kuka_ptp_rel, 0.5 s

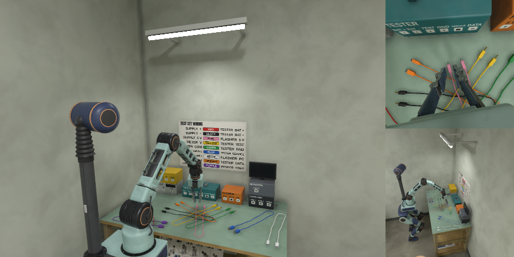R joints 8 39 3 90 5 36 -23, 646 -38 801, 26 6 -96, 23 -97 0, 23. Torso joints 234. Base. Camera -755 -580 1510, 92 37 -15, 37 -93 -3

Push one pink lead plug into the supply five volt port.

PTP_REL {A1 0.74, A2 2.90, A3 1.08, A4 1.12, A5 0.35, A6 -4.54, A7 -1.67}
GRIP(20.5)
